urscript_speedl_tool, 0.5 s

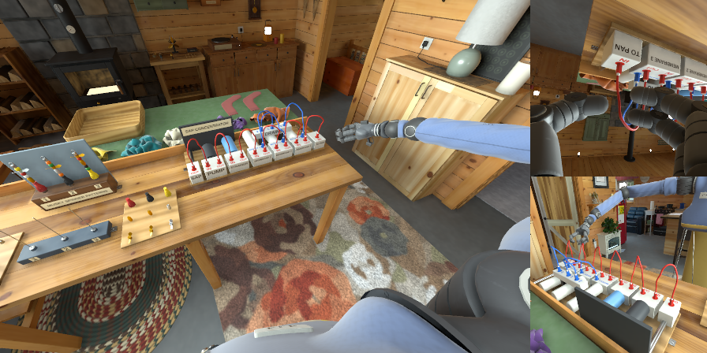R 405 584 913, -59 47 66, -72 7 -69, 24, tips 0 -24 158, 15 23 160, -15 23 160. Base. Head -16 46. Camera 760, 0 71 70, 100 0 0

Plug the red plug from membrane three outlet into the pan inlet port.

speedl(in_tool([0.006, -0.005, -0.003, 0.00, 0.02, 0.00]), a=5)
rq_move(215)
set_thumb([0.000, 0.000, 0.000])
set_index([0.000, 0.000, 0.000])
set_middle([0.000, 0.000, 0.000])
set_base([0.000, 0.000, 0.000])
set_head([0.00, 0.00])
